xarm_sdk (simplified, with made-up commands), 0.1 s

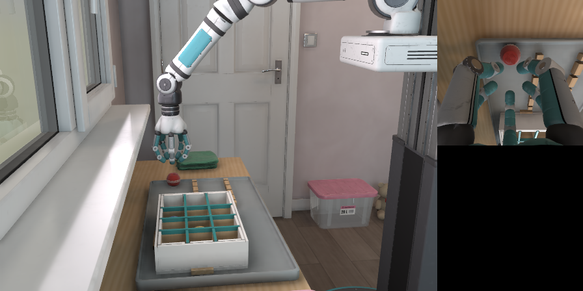R 698 -133 844, 0 0 -100, -68 73 0, 44, tips 0 -30 146, 28 -9 146, 17 24 146, -18 24 147, -29 -10 146. Base. Camera 512 1178 1256, 2 -96 -27, -100 -2 -1
arm.set_servo_cartesian([697.8, -133.3, 844.3, 179.8, 0.1, -136.9])
arm.set_gripper_position(236)
arm.move_thumb(0.0, -29.9, 146.5)
arm.move_index(28.4, -8.9, 146.4)
arm.move_middle(17.3, 24.3, 146.2)
arm.move_ring(-17.9, 24.2, 146.6)
arm.move_little(-28.8, -9.6, 146.2)
base.move(0.0, 0.0, 0.0)

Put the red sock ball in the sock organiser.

arm.set_servo_cartesian([699.6, -149.0, 834.9, 180.0, 0.0, -136.9])
arm.set_gripper_position(235)
arm.move_index(28.1, -9.3, 145.6)
arm.move_middle(17.5, 23.9, 145.4)
arm.move_ring(-18.0, 24.2, 146.5)
arm.move_little(-29.2, -9.9, 146.0)
base.move(-0.1, 0.0, 0.0)
